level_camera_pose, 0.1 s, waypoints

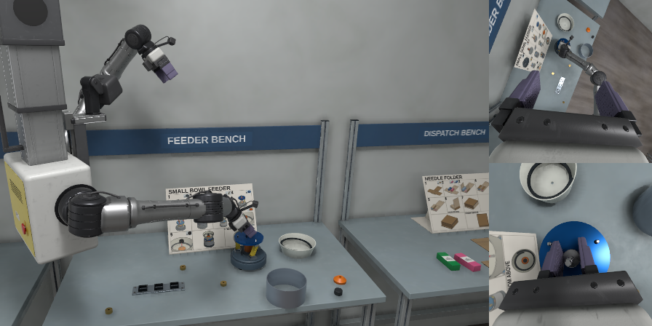R 39 772 1515, 64 75 15, 22 0 -97, 27. L -282 118 1484, 59 80 9, 41 -20 -89, 94. Base. Camera 922, 0 29 96, 100 -2 0
R510693629564575515522500403027 L429530621559580509541480411094 B500500500

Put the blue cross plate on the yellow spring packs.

R510693629564576515522500403042
